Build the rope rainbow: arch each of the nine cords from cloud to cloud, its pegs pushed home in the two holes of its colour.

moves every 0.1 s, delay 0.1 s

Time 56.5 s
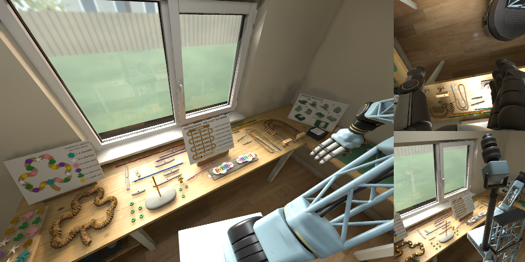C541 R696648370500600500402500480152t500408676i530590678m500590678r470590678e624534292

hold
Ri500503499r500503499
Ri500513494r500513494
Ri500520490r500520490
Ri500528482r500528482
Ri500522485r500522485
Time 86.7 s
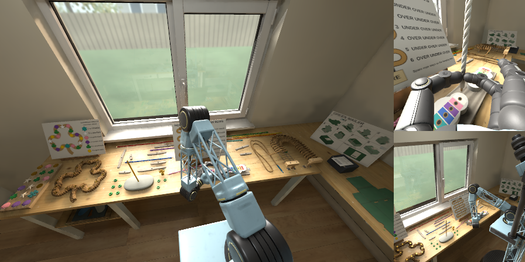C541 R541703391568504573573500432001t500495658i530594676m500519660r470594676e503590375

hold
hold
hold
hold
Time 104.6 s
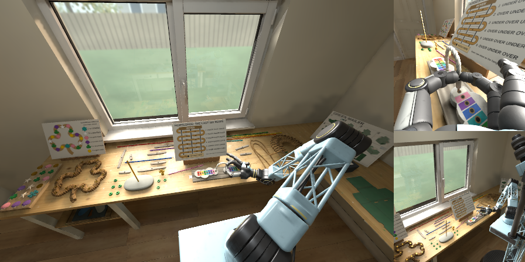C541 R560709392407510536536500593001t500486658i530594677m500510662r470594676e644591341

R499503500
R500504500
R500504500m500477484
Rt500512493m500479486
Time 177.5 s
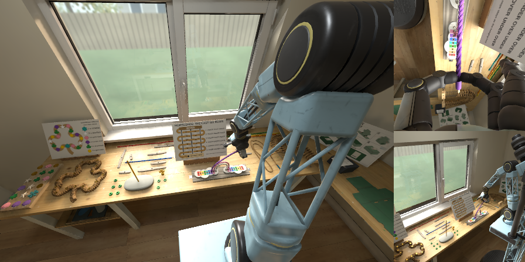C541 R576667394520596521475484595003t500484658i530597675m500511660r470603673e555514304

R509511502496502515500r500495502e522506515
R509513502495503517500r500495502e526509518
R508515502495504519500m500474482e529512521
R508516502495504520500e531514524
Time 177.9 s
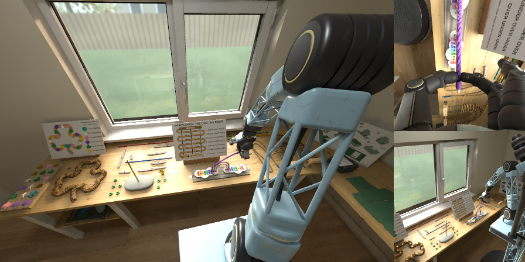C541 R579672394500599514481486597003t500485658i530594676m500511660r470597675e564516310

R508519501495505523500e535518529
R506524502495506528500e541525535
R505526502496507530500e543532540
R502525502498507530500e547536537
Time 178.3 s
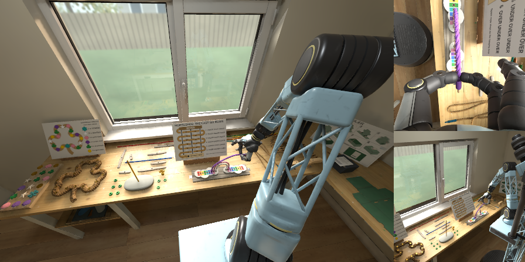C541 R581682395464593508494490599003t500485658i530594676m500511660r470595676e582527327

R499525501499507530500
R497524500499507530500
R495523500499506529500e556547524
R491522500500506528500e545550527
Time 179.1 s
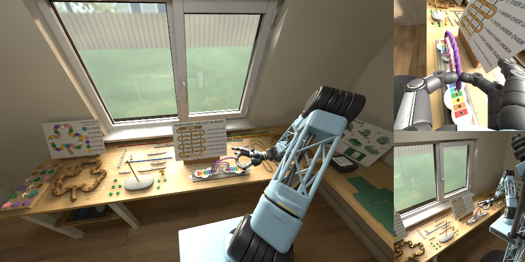C541 R576699396412545516516496599002t500485658i530594676m500511660r470595676e617560345

R484516498502502524500
R486512498502501519500
R491508499501501513500
R495503499500500507500t500515490i500500501m500476484r500499501
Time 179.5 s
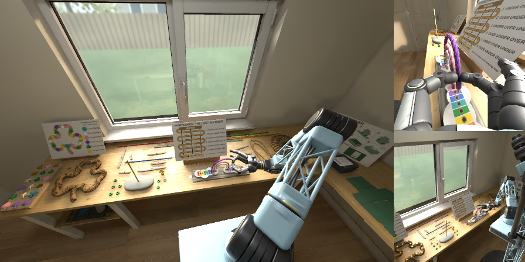C541 R570704395403515519519499598002t500485658i530594676m500511660r470595676e632583349

R498501499t500512493i500498502m500481489r500496502
Rt500509495i500496502m500486492r500495502
Rt500508496i500497501m500487493r500497501
R500500499t500508495i500500499r500501500
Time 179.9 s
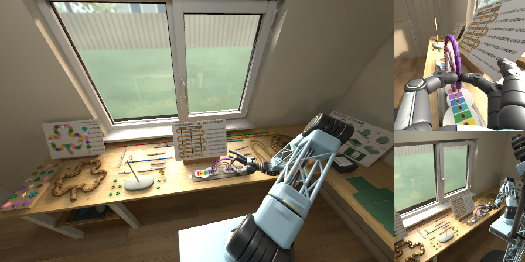C541 R569705395402509519519500598003t500485658i530593677m500511660r470592677e634588349

R502503496i500502499r500502499
R503506493i500503499r500502499
R501507494r500501499
R497506498
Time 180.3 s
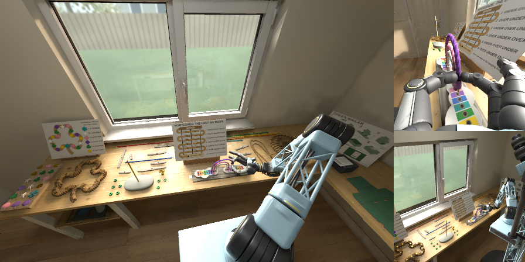C541 R569706394402509519519500598003t500484658i530593677m500511661r470593677e635589349

R496505501
R496505502r500501500
R497504501
R497503501
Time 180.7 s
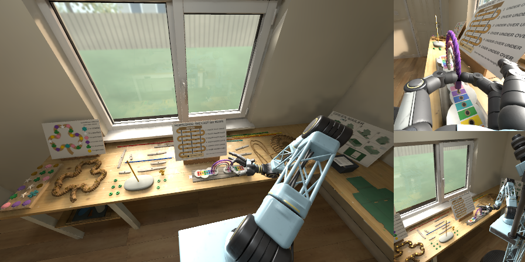C541 R568708393402509519519500598003t500484658i530594677m500511661r470594676e636591350

R498502500
R499502500
R500503500
R500504500
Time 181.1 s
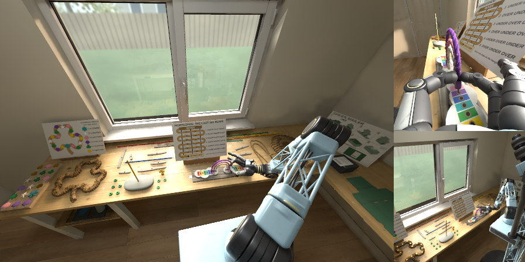C541 R567710394402509519519500598003t500484658i530594677m500511661r470595677e636592351

R500503500
hold
Rt500509495m500485492
Rt500511494m500483490
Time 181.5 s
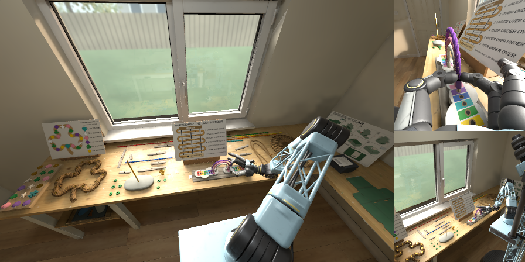C541 R567711394402509519519500598003t500484658i530594677m500511661r470595677e636593351

Rt500513492m500479487
R501501500500501499500t500515491m500477485
R501501501500500498500t500516490m500475483
R502502501499500496500t500517489m500474482
R502504502499500495500
R503505501499500495500
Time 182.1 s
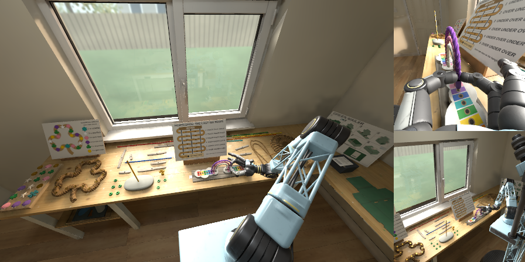C541 R568711394403512519519500598003t500485658i530594677m500511660r470595677e635591351

R503507501499500496500
R502507501
R501508501
R500508501
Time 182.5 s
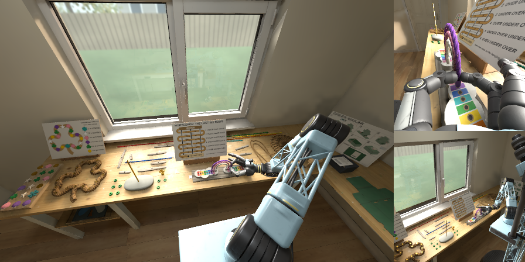C541 R569713395403517519520500598002t500485658i530594677m500510660r470595677e634590351

R500506501
hold
hold
Rt500515491i500503498m500477485r500503498
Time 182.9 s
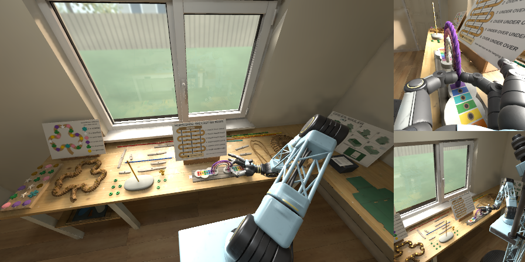C541 R569714395403518519520500598002t500485658i530594677m500510660r470595677e634590352

Rt500505496i500515492m500491493r500506497
Rt500494499i500521488m500507498r500518490
Rt500489501i500520488m500513500r500526484
Rt500489501i500516489m500514500r500524483
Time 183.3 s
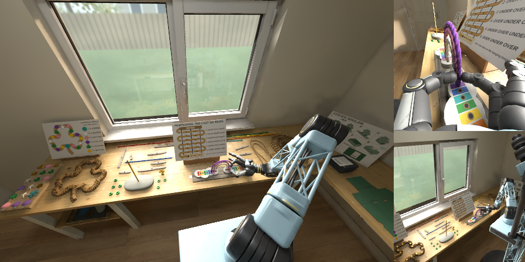C541 R569714395404518519520500598008t500482658i530610668m500513659r470605671e634590352

Rt500491500i500512490m500510501r500518486
Rt500497499m500504500r500511490
Ri500503497r500510491
Rt500501500i500505496m500499500r500505494
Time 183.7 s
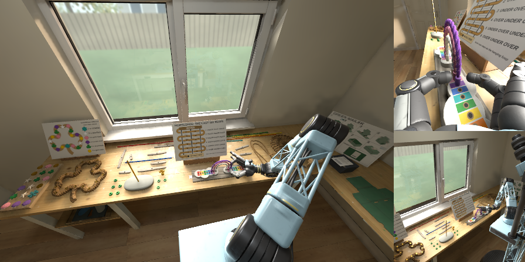C541 R569715395404519520520499598029t500473658i530621661m500525660r470626656e634590352

Ri500505496r500504496
R500500500r500502497
R500499500
R501498500r500501498
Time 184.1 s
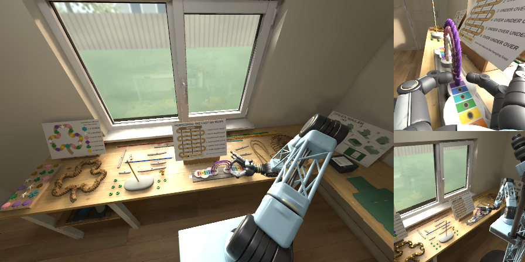C541 R569715395404519519520499598027t500474658i530624658m500524660r470629653e634590352

Rr500503496
R502498499e498500502
R504497499r500502499
R507492497501500499500r500500501
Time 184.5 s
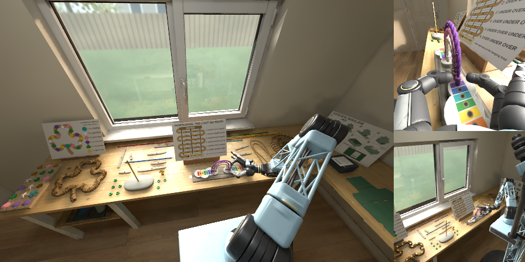C541 R569714394403517519520500598027t500474658i530624658m500524660r470625656e633590352

R509486494503500497500
R505478493505499493500e497468483
R498471492506497488500e487453481
R494467492506494485500r500499501e475444483
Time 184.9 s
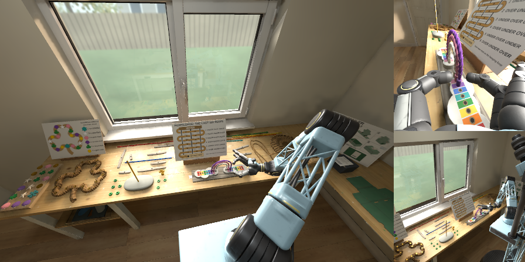C541 R572707392405524520519493598027t500474658i530624658m500524660r470626656e633582347

R487468493504491484500e463442489
R481471494503489483500e454445492
R477473494503488482500
R474474494503487481500
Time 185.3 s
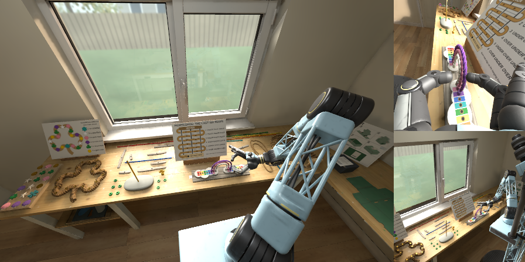C541 R566694389411545510503484599027t500474658i530624658m500524660r470625657e619558342

R467476494502484480500
R460479494502482479500
R453482494503480478500e443462482
R443485492505477477500e453468478
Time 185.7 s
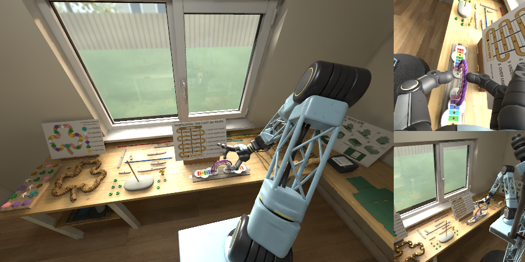C541 R552685385428569494475483595027t500474658i530624658m500524660r470625657e594538336

R436489493507476476500e460475481
R431495495509477478500e465483489
R431500497509479481500e468492498
R432504498510482484500e470499507
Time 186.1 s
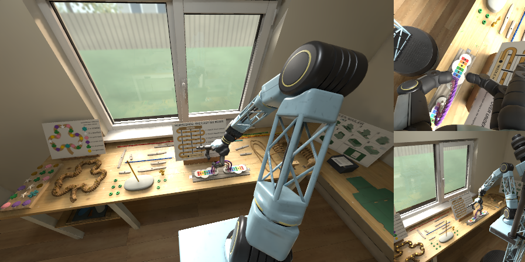C541 R525682383458589483440487579027t500474658i530624658m500524660r470625657e576527329

R433507501510485487500e470503514
R435510504510488489500e468508520
R437514509510490490500e466513525
R438516513510493492500e464517528
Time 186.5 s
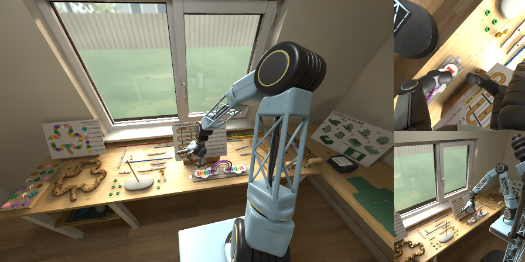C541 R497686383480597489423491563027t500474658i530624658m500524660r470625657e563529335

R439519517509497493500e462521531
R442521522509501494500e462526533
R446523527508504495500e465531533
R453523530507507496500e462530528
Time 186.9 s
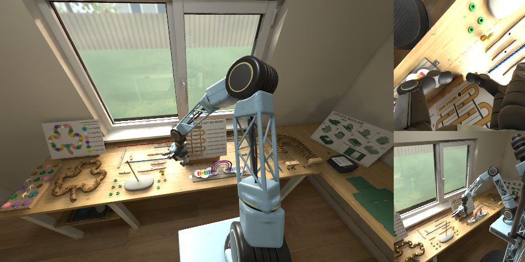C541 R471694391490599501420491559027t500474658i530624658m500524660r470625657e547538349

R458523533507510497500e455526520
R461524538506514498500e452526515
R464527542505517499500
R472528544503519500500
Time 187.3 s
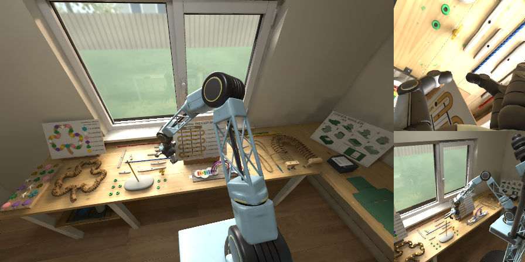C541 R452704406495599509430490571027t500474658i530624658m500524660r470625657e530551360

R480526541502520501500
R489523534501519502500
R495520527501516502500
R500514518500512502500
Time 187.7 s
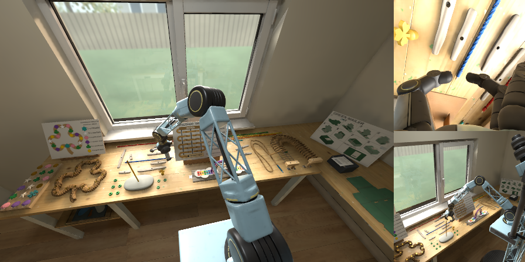C541 R443714421496599512452488587027t500474658i530624658m500524660r470625657e516565366

R502509510500508502500
R503505505
R502502502501501501500
hold
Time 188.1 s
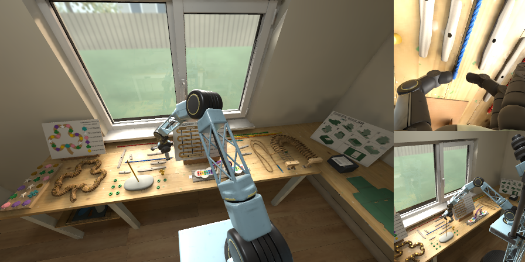C541 R443718425495599512461487591027t500474658i530624658m500524660r470625657e514569368

hold
hold
R500500500
R500501500t500503500i500501499m500497500
R501505500t500501499m500498499
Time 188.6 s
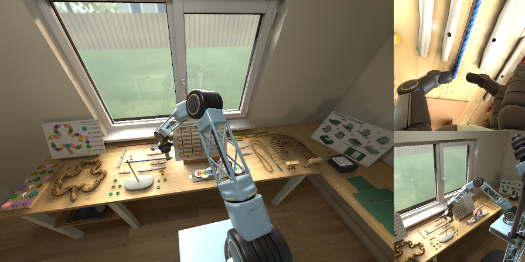C541 R443718425495599512461487591027t500474658i530624658m500524660r470625657e514569368

R502510501499501500500t500506497i500499501m500491496r500497502
R502515501t500502500i500502498m500498500r500499500
R501518501500501500500t500502500i500501499m500497500r500499500e499512507
R501516500t500505498i500498501m500492497r500495504e498511506
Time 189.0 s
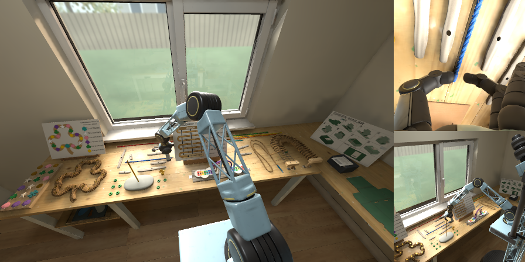C541 R444723426495599511462488591018t500477657i530623659m500518658r470623658e513572369

R501513500t500501501i500502498m500501502r500502499e497508504
R500509500t500500501i500504496m500503502r500502499e497505502
R500505500i500505496e498503501
Ri500505496r500501499e499501500
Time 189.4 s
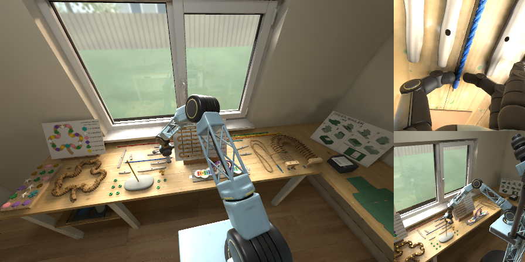C541 R444728426495599512462487592016t500479657i530620661m500518660r470624658e512576372

Ri500505496
Ri500502498
Rt500498502
Rt500502501m500497500
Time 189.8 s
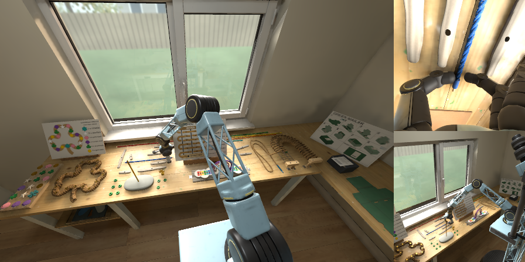C541 R444728426495599512462487592017t500479657i530624657m500520660r470625657e512576372

Rt500504501m500495500
hold
Rt500503501m500495500
Rt500503501m500495500
Rm500495500
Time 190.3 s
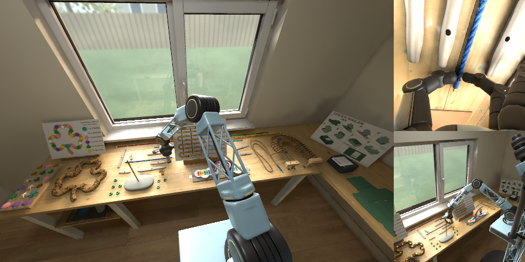C541 R444728426495599512462487592009t500483657i530624657m500515660r470625657e512576372

Rt500503501m500495500
Rt500504500m500494499
Rt500504500m500499499
Rt500505497i500498502m500490494r500498502
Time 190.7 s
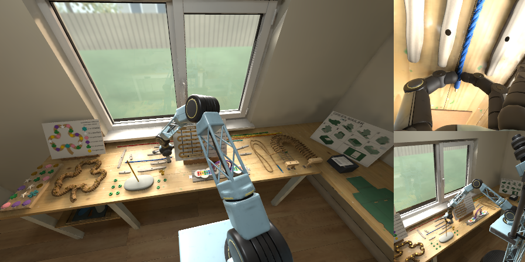C541 R444728426495599512462487592005t500484658i530624657m500513661r470625657e512576372

Rt500510494i500494505m500481488r500493506
Rt500515490i500493506m500472481
Ri500493506r500493506
R500498500i500492506r500492506
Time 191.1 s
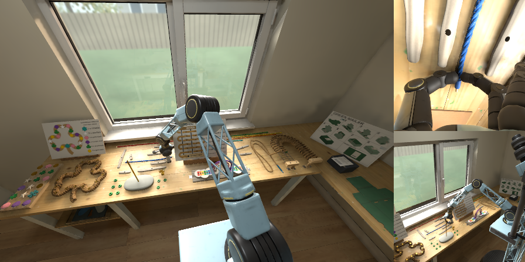C541 R444728426495599512462487592002t500486657i530620661m500511660r470620661e512576372

R500493500t500515491i500492506r500492506
R500485500i500492506r500492506
R501478500t500514491i500492505m500475483r500492505
R501473500t500511494i500492505m500480488r500492505
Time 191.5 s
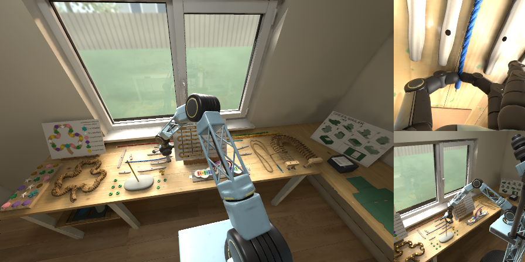C541 R444724426495599512462487592002t500486657i530611668m500511661r470611668e514572370

R500474500t500508496i500495503m500485491r500495503
R499479501t500507496i500495503m500486492r500495503
R500487500
Ri500497501r500497501
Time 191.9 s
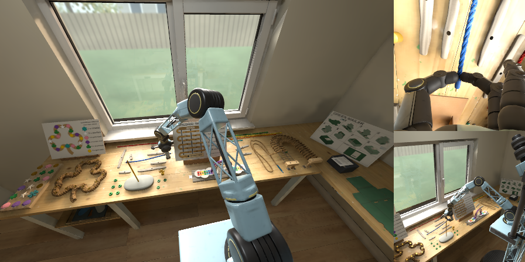C541 R444715426495599512462487592002t500485658i530604672m500511661r470604672e515567368

Rr500499500
Ri500499500r500499500
Ri500497501r500497501
Ri500496502r500496502
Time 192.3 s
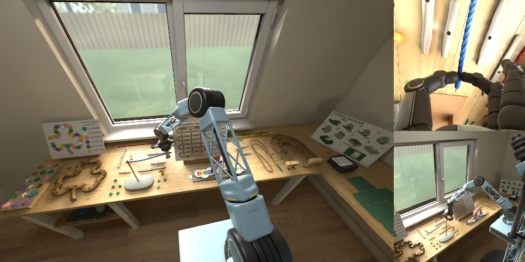C541 R444714426495599512462487592003t500485658i530600674m500511661r470600674e516567367

R500496500i500496502r500496502
R498488500499500500500i500496502r500496501
R496476501498500499500
R494462502497500499500
R492450502495499499500t500509495i500499500m500484490e513487495
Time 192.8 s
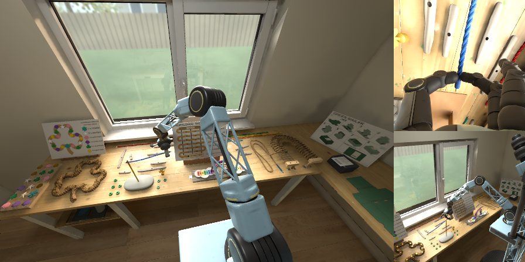C541 R443709426496599511462489592003t500485658i530595676m500511661r470594676e517565366

R492440502493498500500m500483490e517488497
R494435503491497501500t500511494m500481488e520489497
R497432503490495503500t500513493m500478486e521491499
R501432502488492505500t500514492m500476484e523494501
